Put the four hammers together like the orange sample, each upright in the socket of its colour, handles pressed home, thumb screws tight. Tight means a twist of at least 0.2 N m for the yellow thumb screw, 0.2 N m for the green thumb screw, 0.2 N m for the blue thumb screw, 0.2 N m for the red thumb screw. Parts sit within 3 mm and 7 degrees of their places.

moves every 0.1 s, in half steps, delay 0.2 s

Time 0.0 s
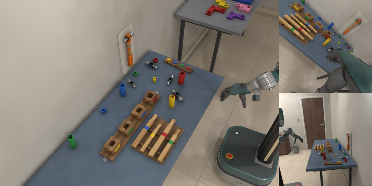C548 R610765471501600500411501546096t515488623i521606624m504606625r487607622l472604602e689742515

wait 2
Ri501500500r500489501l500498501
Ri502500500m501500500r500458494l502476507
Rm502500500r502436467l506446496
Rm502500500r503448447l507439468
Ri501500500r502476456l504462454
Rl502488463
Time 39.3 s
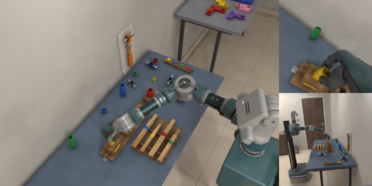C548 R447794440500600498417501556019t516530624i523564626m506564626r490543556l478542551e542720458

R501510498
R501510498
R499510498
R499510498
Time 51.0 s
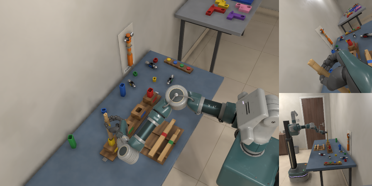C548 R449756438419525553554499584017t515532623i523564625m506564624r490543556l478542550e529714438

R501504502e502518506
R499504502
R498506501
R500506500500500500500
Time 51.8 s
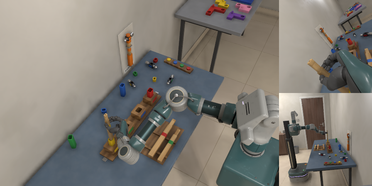C548 R448758439419525552554499584017t516532623i523564625m506564624r490543556l478542550e530719440

R499498498
hold
hold
hold
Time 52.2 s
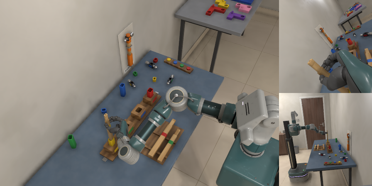C548 R448758439419525553554499584017t516532623i523564625m506564624r490543556l478542550e530717439

hold
R501494498
R501492498
R503490497
R503490497t500522492i499488496
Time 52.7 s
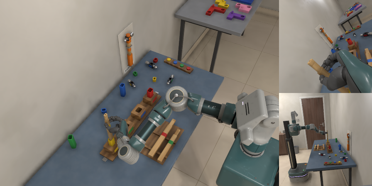C548 R448757439419525553554499584017t516532623i523564625m506564624r490543556l478542550e530716439

R501492498
Re507524510
Re507524510
hold
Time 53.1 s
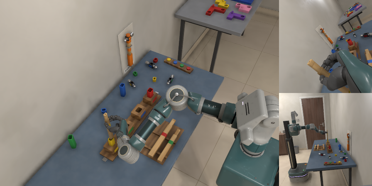C548 R448756439419525552554499584017t514532623i524563625m506564624r490543556l478542550e530716440

hold
R503502497497502505500t503523491
R505504495494504510500
R503504495
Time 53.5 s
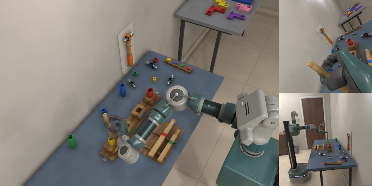C548 R448756439419524553554500584017t514532623i524563625m506564624r490543556l478542550e530716440

R501504498
R502504499e510554514
R502504499e510558514
R502508501e505536505
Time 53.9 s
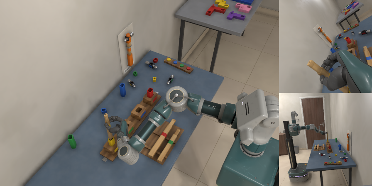C548 R448757438418523553555504583017t514532623i524563625m506564624r490543556l478542550e531721441

R501504498e499516498
R501506498e502514499
R502506499
R502506499
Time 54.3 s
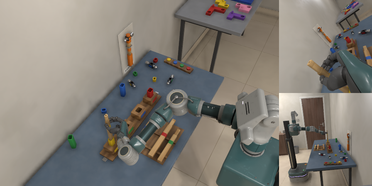C548 R449759438419523553555504583017t514532623i524563625m506564624r490543556l478542550e532726442

R501506498
R501506498
R501508498
R501506498
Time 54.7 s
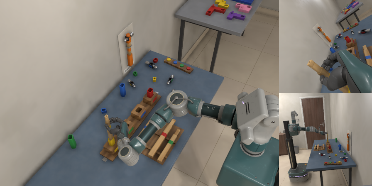C548 R449760439418523553555504583017t514532623i524563625m506564624r490543556l478542550e532727441

hold
Rt504523492
hold
R501502498t504528489i498486495m499487494
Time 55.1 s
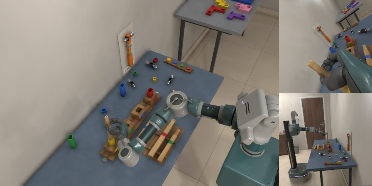C548 R449761438418523553555504583017t514532623i524563625m506564624r490543556l478542550e532728441

R502512499t505537481i497481492m499482491
R500526500t506538481i497480492m499481491
R499540498t506540479i497478491m499479490
R501548498
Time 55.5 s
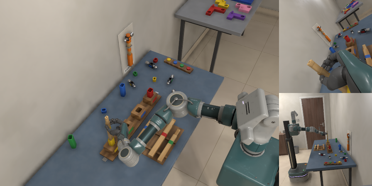C548 R449763439418523553555504583016t515533623i524563625m506564624r490543556l478542550e532730441

R501552498i496478491
R500552500m504481491
R499546498
R499536498
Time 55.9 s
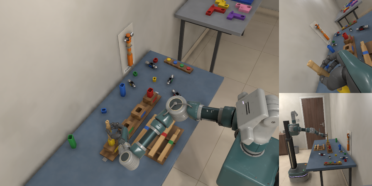C548 R449773439419523553556503583015t515532624i525562625m500562624r490543556l478542550e532736438

R500528500
R499524498
R499520498
R499526498
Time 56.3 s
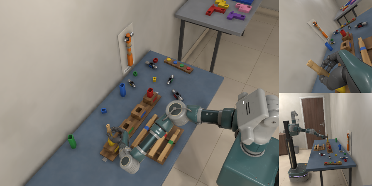C548 R449780439419522553556503583015t516532624i525562625m503562624r490543556l478542550e532738436

R499528498t503540479i495477490
R499530498t503540478i495478491
hold
R498524501
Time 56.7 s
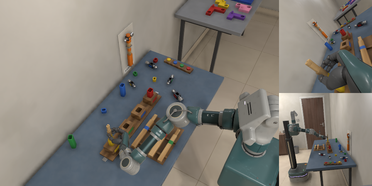C548 R449781438418521554556503583015t520532624i526562625m504562624r490543556l478542550e531740434

hold
hold
R500510500498500499500t499522492i498489496m501490496
R504502499500500500500t499500500i500499500m500499500
R512498492t500499500i500501500m500501500
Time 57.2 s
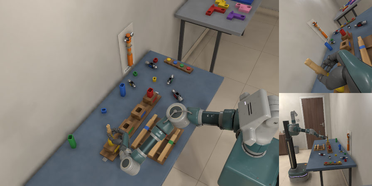C548 R449782438418521554556502583015t522532624i524563625m504562624r490543556l478542550e531740434

R524494483t500499500i500501500m499502500
R534488474496492495500t500499499i500502499m499503500
R537484467492482486500t499499500i500501500m500502500e514482542
R527484463486468473500t496493500i499506500m501508501r500500503l500499501e517462553
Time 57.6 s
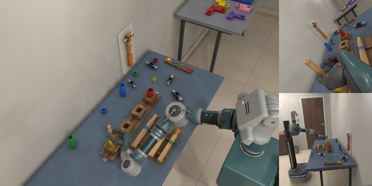C548 R453781435418523552554502584019t522530624i525564625m504564624r490543556l478542550e532738437

R515486458485456463500t495490500i499509500m502511501r500498506l501498505e514438552
R505484457486450456500t495491501m502508501r500498504l501497505
R496486457489450453500r500498506l501499506
R491482459493450452500t498498500r500499505
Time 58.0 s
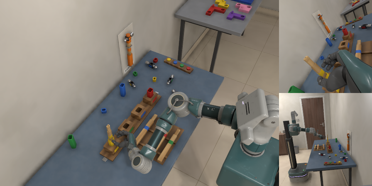C548 R457780427415544529532501595035t518523624i524571625m505573625r490542560l478540553e536727448

R487482460497450451500l500500503
R481478462501450452500t499500500
R477478461506448453500l500500501
R474476459510448454500l500500501
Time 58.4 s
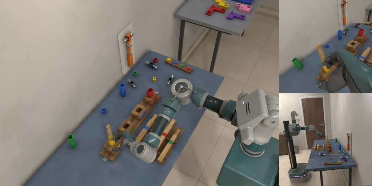C548 R455777418431572497497501600040t516519624i524574625m506574625r490540565l479539558e538715453

R472474460514450454500
R474476466516456462500
R477478469514464469500
R483484478513474478500
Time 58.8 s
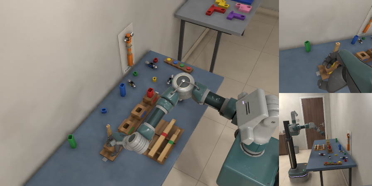C548 R450772409465592484458500591040t515519624i524574625m506574625r490541566l478539559e536706449

R490488486509484487500
R498496492505492495500
hold
hold
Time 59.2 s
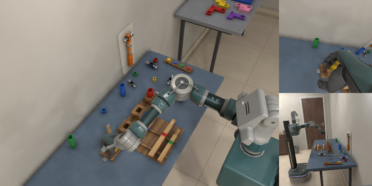C548 R448770406478597486446500584040t515519624i524574625m506574625r490541566l478539559e534704444

hold
B505499500
B513497500
B523494500
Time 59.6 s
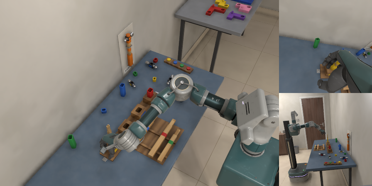C548 R447770406478596486446500584040t515519624i524574625m506574625r490541566l478539559e533704445

B532491500
B539489500
B545488500
R501498498 B548487501
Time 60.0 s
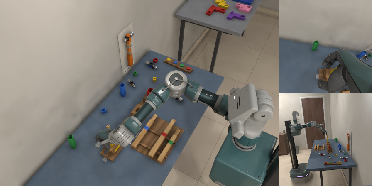C548 R439770416478597486446500584040t515519624i524574625m506574625r490541566l478539559e525704454

B551487501
B551487500
B549488500
B545488500
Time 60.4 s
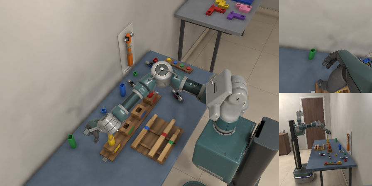C548 R424770432478597486446500584040t515519624i524574625m506574625r490541566l478539559e510704470

B540489500
B533491500
B525494500
B516496500
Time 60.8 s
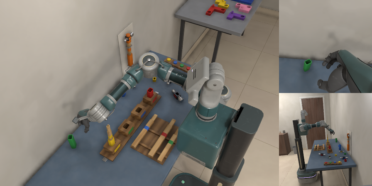C548 R412770446478596486446500584040t515519624i524574625m506574625r490541566l478539559e498704484

hold
hold
hold
hold
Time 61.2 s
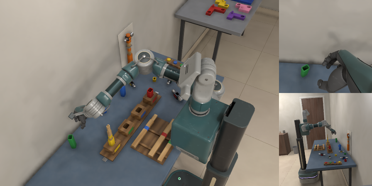C548 R410770448478596486446500584040t515519624i524574625m506574625r490541566l478539559e496704487

hold
hold
hold
hold
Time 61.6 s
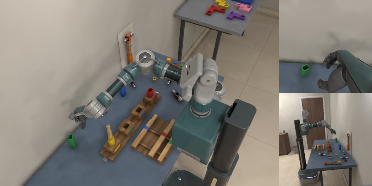C548 R410770448478597486446500584040t515519624i524574625m506574625r490541566l478539559e496704487

R492502500501492498500
R480506502505480495500
R465514501508462492500e497540503
R456522498511446489500e497568505
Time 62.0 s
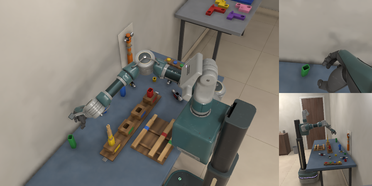C548 R408771449481597486440500580040t515519624i524574625m506574625r490541566l478539559e495704487

R453530494514438490500e493582498
R456534490516434491500e492580486
R457536487518432491500e488560472
R457536489519432495500e484534465
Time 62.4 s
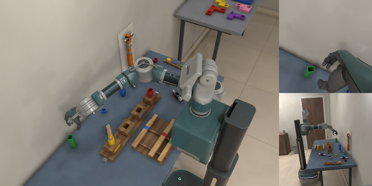C548 R399777448494599490412500548040t515519624i524574625m506574625r490541566l478539559e494719486

R462536490516440498500
R469532494510450499500
R482526497504468501500
R493522498502484501500
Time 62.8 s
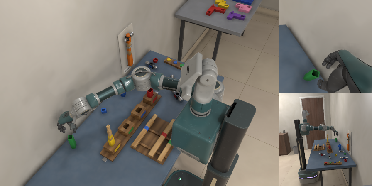C548 R390786446501600500400501504040t515519624i524574625m506574625r490541566l478539559e491725479

R500512500501494502500
hold
hold
hold
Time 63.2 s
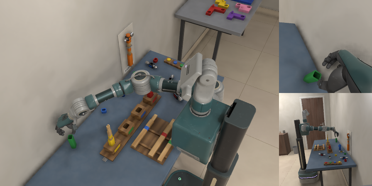C548 R390788447500600500400500499040t515519624i524574625m506574625r490541566l478539559e491728478

hold
hold
R503498497
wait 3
R503508497
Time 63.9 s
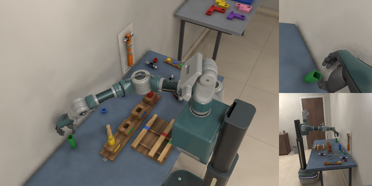C548 R390788446500600500400500499040t515519624i524574625m506574625r490541566l478539559e491727478

R505520496
R505534495
R504542493
R504542493
R503534497t500503500i500498500m500498500
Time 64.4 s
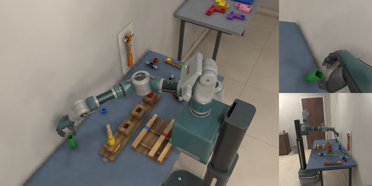C548 R390794446500600500400500499040t515519624i524574625m506574625r490541566l478539559e491731477

R502524499i500499500m500499500
R502516499t500510498i499496499m500496499r500500499l501500499
R502508499t499500500i500501500m500501500r500500501l501500500
Rt500506499i500497500m500497500r500500499l500500499
